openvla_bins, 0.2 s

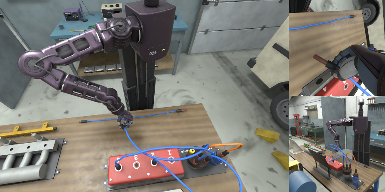R -110 158 677, -23 90 36, 85 0 53, 12, tips 13 27 104, 20 52 105, 5 51 104, -9 35 47, -18 35 43. Base. Camera 803, -1 -64 -77

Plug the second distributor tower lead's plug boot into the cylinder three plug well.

139 136 112 103 140 125 0 128 128 128 128 128 128 128 128 128 128 129 128 128 128 128 128 128 128
